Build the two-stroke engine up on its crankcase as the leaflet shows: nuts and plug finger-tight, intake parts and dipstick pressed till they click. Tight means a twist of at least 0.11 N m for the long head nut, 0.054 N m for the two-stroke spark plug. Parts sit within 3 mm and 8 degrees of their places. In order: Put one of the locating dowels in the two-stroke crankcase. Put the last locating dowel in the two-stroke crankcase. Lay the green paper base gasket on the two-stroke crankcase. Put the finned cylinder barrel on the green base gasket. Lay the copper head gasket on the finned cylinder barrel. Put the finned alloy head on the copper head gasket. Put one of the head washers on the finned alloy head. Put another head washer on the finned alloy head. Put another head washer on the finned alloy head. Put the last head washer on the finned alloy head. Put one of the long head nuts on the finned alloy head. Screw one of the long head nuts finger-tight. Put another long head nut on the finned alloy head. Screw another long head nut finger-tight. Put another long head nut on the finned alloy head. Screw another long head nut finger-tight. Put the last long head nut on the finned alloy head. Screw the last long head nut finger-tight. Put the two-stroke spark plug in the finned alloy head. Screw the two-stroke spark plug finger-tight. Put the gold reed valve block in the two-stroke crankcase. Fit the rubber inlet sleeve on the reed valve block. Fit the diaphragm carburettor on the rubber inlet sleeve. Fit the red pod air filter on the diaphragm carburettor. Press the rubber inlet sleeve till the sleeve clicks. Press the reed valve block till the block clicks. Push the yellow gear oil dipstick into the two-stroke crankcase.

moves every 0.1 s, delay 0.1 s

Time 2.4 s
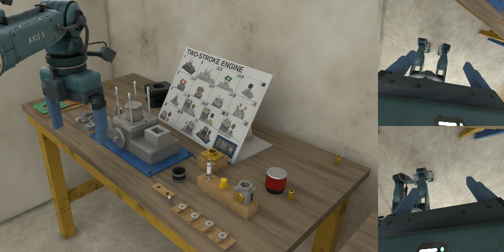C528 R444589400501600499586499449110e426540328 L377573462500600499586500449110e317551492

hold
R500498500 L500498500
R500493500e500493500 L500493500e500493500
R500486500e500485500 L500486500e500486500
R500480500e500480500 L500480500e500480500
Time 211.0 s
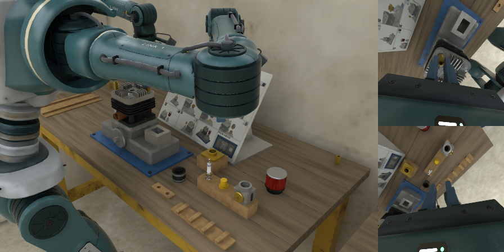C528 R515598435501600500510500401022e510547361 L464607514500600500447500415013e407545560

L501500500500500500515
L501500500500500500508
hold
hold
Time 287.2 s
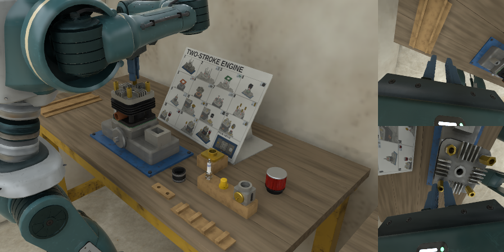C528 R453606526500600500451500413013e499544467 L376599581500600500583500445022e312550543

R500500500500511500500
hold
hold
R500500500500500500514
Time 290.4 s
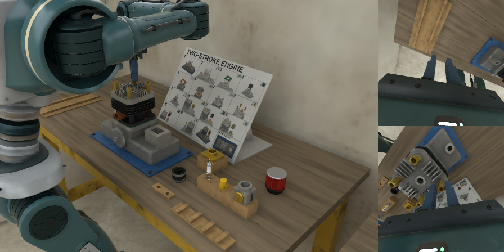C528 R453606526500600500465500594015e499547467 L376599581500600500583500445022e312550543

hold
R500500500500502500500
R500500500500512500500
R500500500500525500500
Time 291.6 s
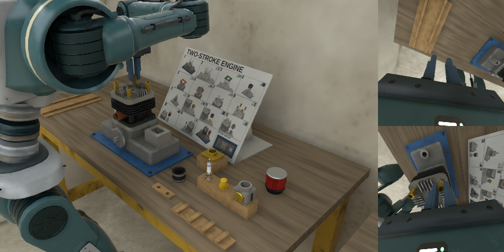C528 R453606526500600500589500545013e499547467 L376599581500600500583500445022e312550543

R500500501500557500500
R500500501500557500500
R500500501500557500500e499498501
R500500501500556500500
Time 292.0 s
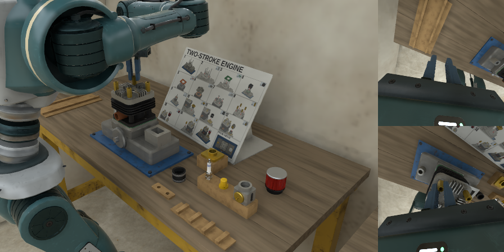C528 R453606526500600500589500454013e499546467 L376598581500600500583500445022e312550543

R500500501500556500500
R500500501500557500500e499497501
R500500501500556500500 Le500501500
R500500500500556501500e500497500
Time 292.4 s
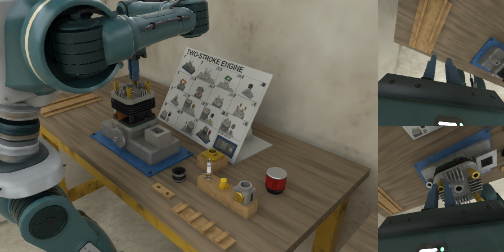C528 R453606526500600500535500406013e499545467 L376598581500600500583500445022e312550543

R500500500500557501500
R500500500500554500500
R500500500500545500500e499497501
R500500500500533500500
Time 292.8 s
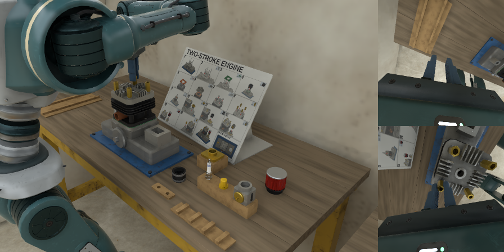C528 R453606526500600500457500410013e499544467 L376599581500600500583500445022e312550543

R500500500500518500500
hold
R500500500500501500500
hold
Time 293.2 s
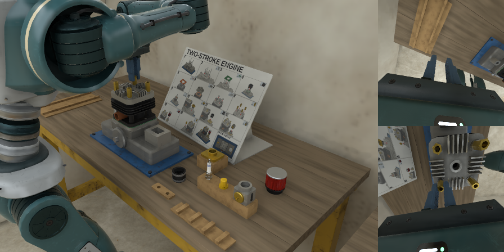C528 R453606526500600500438500422013e499544467 L376599581500600500583500445022e312550543

hold
R500500500500500500515
R500500500500500500508
hold
hold
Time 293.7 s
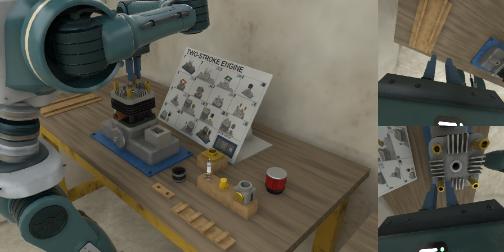C528 R453606526500600500437500422021e499544467 L376599581500600500583500445022e312550543

R500500500500498500500
R500500500500488500500
R500500500500476500500
R500500500500461500500
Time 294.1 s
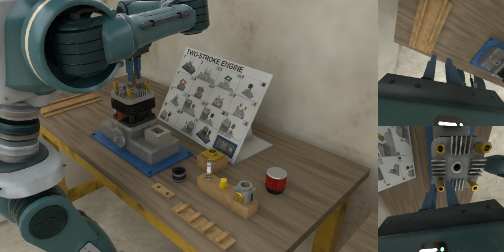C528 R453606526500600500452500412021e499544467 L376599581500600500583500445022e312550543

R501500500500450500500e500501500
R501500500500445500500
R500500500500443500500
R500500500500443500500e500501500
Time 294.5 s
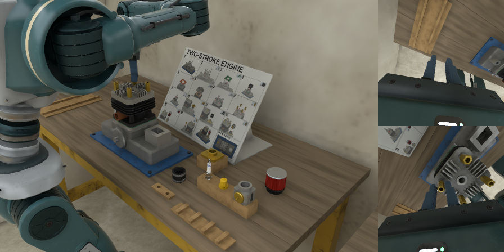C528 R453606526500600500529500404021e499545467 L376599581500600500583500445022e312551543

R500500500500444500500
R500500500500444500500
R500500500500443500500e500502500
R500500500500443500500
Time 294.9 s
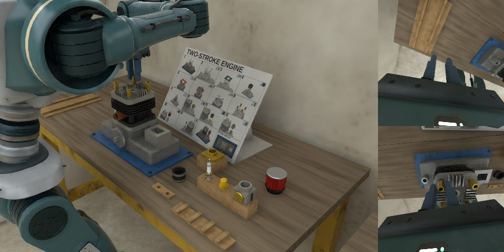C528 R453606526500600500590500457021e499546467 L376599581500600500583500445022e312551543

R500500500500444500500
R500501500500443500500e499500501
R500500500500444500500
R500500500501444500500
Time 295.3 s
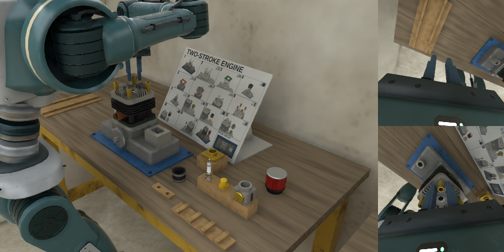C528 R453606526500600500588500547021e499546467 L376599581500600500583500445022e312550543

R500500500501443500500
R500500500500443500500e499499501
R500500500500444500500
R500500500500444500500
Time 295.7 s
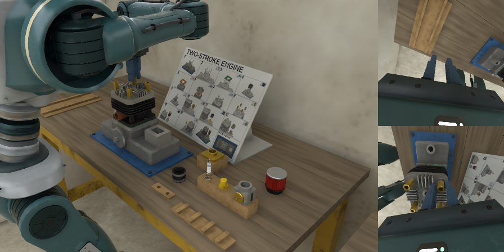C528 R453606526500600500534500594021e499547467 L376599581500600500583500445022e312550543

R500500500500445500500
R500500500501455500500e500498499
R500500500501468500479
R501500500500483499500
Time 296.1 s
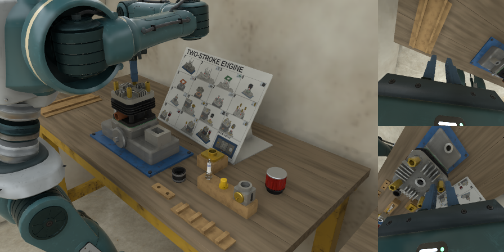C528 R453607526500600500468500595018e499547467 L376599581500600500583499445022e312551543

R500499500500494500500
hold
R500500500500502500500
R500500500500512500500
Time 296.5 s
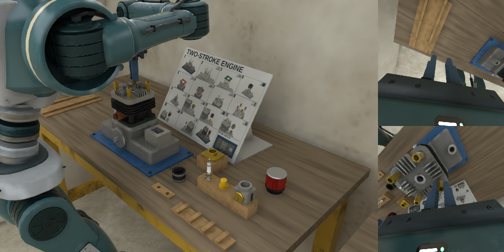C528 R453607526500600500464500593013e499547467 L376599581500600500583500445022e312551543

R500500500500524500500
R500500500500539500500
R500500500500550500500e500498500
R500500500500556500500
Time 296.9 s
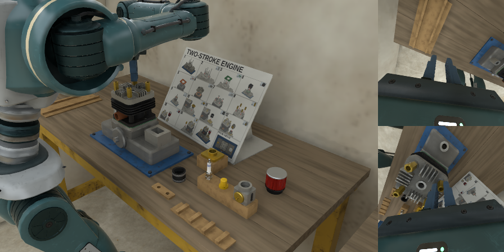C528 R453607526500600500516500599013e499547467 L376599581500600500583500445022e312551543

R500500500500557500500
R500500500500557500500e499499501
R500500500500556500500
R500500500500556500500e499498501
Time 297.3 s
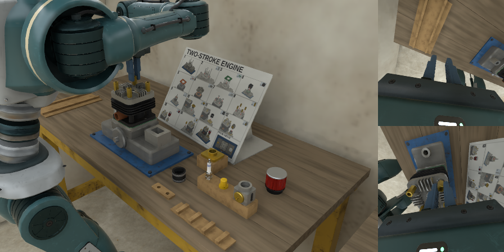C528 R453607526501600500585499553013e499547467 L376599581500600500583500445022e312551543

R500500500500556500500
R500500500500557501500e500496500
R500500500500556501500
R500500500500556500500
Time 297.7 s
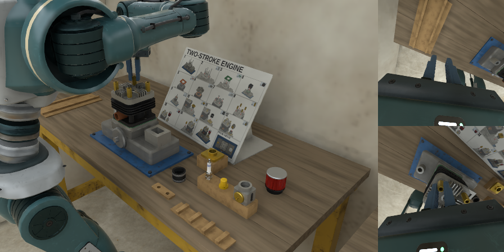C528 R453607526500600500596500473013e499545467 L376599581500600500583500445022e312551543

R500500500500556500500
R500500500500557501500e501498499
R500500500500556501500
R500500500500556500500
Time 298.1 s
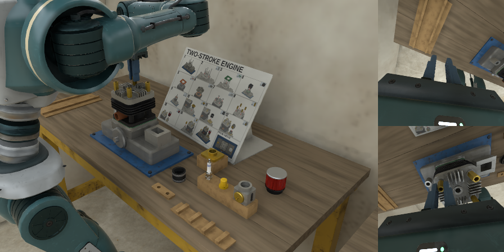C528 R453607526500600500544500410013e499545467 L376599581500600500583500445022e312551543

R500500500500556500500e499498501
R500500500500556500500
R500500500500554501500
R500500500500544501500e500497500
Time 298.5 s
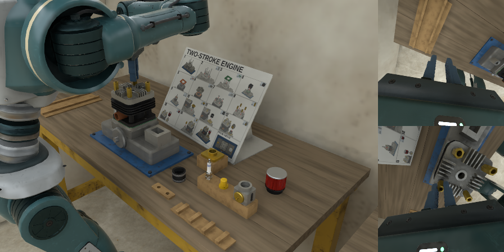C528 R453607526500600500464500407013e499545467 L376599581500600500583500445022e312550543

R500500500500532500500
R500500500500518500500
hold
hold
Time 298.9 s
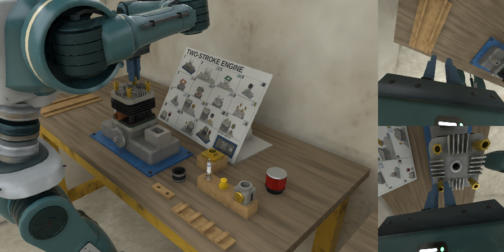C528 R453607526500600500437500422013e499544467 L376599581500600500583500445022e312550543

hold
R500500500500500500514
R500500500500500500508
hold
hold
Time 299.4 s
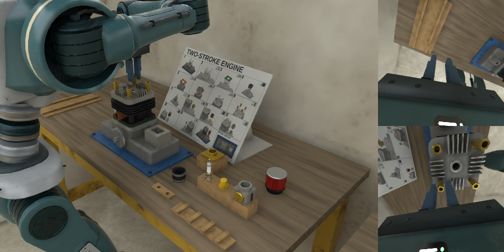C528 R453607526500600500437500422021e499544467 L376599581500600500583500445022e312550543

R500500500500493500500
R500500500500482500500
R500500500500469500500
R500500500500455500500
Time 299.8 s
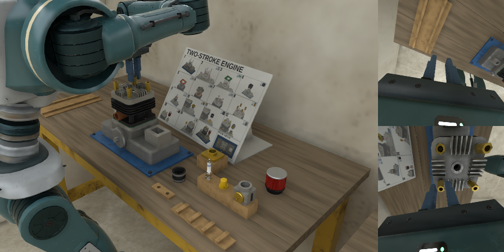C528 R453607526500600500453500412021e499545467 L376599581500600500583500445022e312550543

R500500500500447500500e499500501
R501500500500444500500
R500500500500443500500
R500500500500443500500
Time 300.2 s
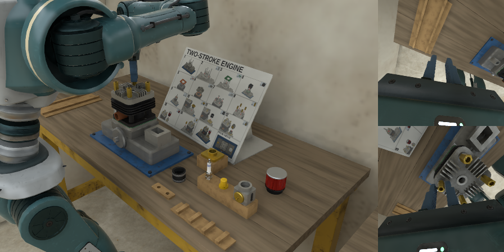C528 R453607526500600500529500404021e499546467 L376599581500600500583500445022e312551543

R500500500500444500500e499501501
R500500500500444500500
R500500500500444500500
R500500500500444500500e499500501
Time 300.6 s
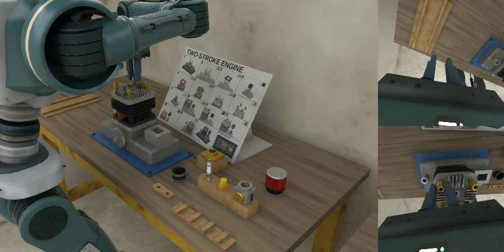C528 R453607526500600499590500457021e499547467 L376599581500600500583500445022e312551543

R500500500501443500500
R500500500501444500500
R500500500500444500500e499500501
R501500500500443499500
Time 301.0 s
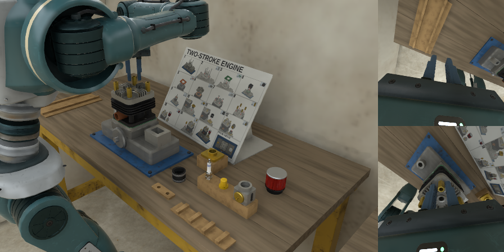C528 R453607526500600500592500538021e499547467 L376599581500600500583500445022e312550543

R500500500500444500500
R500500500500444500500
R500500500500443500500e500500500
R500500500500444500500
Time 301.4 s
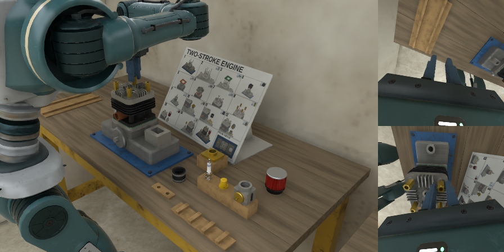C528 R453607526500600500533500594021e499547467 L376599581500600500583500445022e312550543

R500500500501450500500
R500501500501461500500
R500500500500476500479
R500500500500489500500
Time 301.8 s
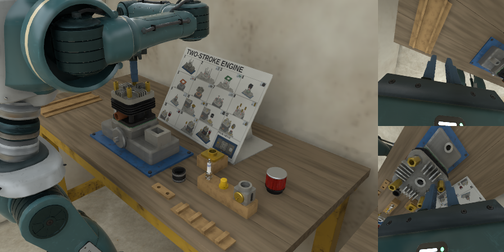C528 R453607526500600500468500595021e499548467 L376599581500600500583500445022e312550543

hold
hold
R500500500500507500500e499496501 Le500500501
R500500500500518500500
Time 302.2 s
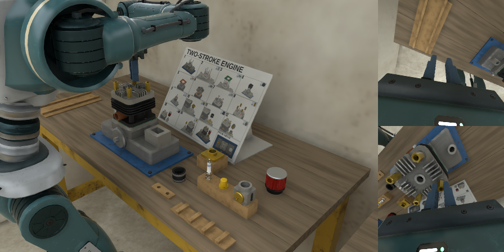C528 R453607526500600500464500593013e499547467 L376599581500600500583500445022e312550543

R500500500500531500500
R500500500500545500500
R500500500500554500500e498498502
R500500500500556500500
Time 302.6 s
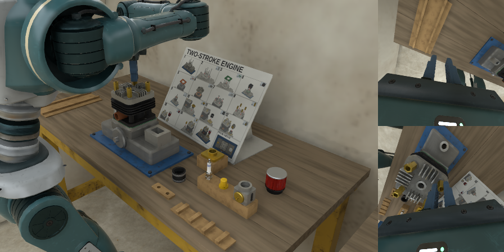C528 R453607526500600500517500599013e499547467 L376599581500600500583500445022e312550543

R500500500500557500500
R500500500499556500500e499499501
R500500500499557500500 Le501503500
R500500500500557500500e500498500
